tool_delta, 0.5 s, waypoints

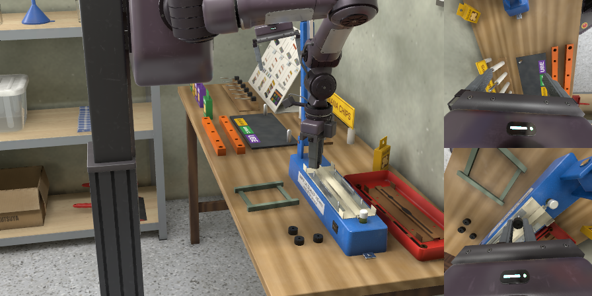R 235 618 1393, 0 100 -1, 52 1 85, 21. L 173 446 1746, 21 98 -7, -97 22 7, 110. Base. Camera 726, 0 38 92, 100 1 0

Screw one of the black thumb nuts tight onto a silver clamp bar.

R502503508499500497479 L501500500 B500500500
